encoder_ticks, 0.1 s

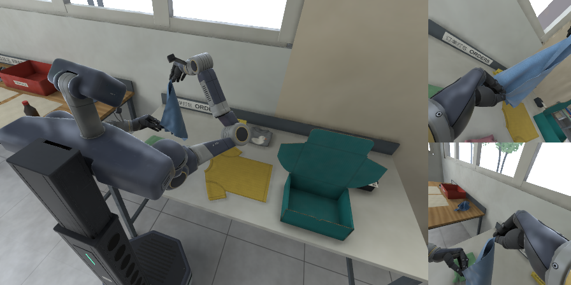R joints 30 94 -39 87 88 -80 30, 499 -18 472, 3 52 -85, 79 51 34, 0, tips 14 43 125, 22 50 126, 4 48 126, -12 47 121, -28 49 110. L joints 75 71 -110 122 6 -5 141, 440 50 230, 9 -98 -17, -100 -9 1, 0, tips 15 -41 125, 22 -51 126, 4 -50 126, -12 -47 122, -28 -49 109. Torso joints 545. Base. Camera -334 -491 923, 72 22 -66, 33 -94 4
2384,3120,1607,3037,3050,1140,2393,0,14,43,125,22,50,126,4,48,126,-12,47,121,-28,49,110,2903,2852,799,3440,2122,1989,3656,0,15,-41,125,22,-51,126,4,-50,126,-12,-47,122,-28,-49,109,545,0,0,2048

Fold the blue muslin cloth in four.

2384,3120,1607,3037,3050,1140,2392,0,16,52,122,21,44,124,5,44,124,-13,47,122,-28,50,109,2916,2859,810,3473,2125,1918,3656,1,16,-54,121,21,-43,123,4,-48,125,-13,-48,122,-28,-49,109,545,0,0,2048
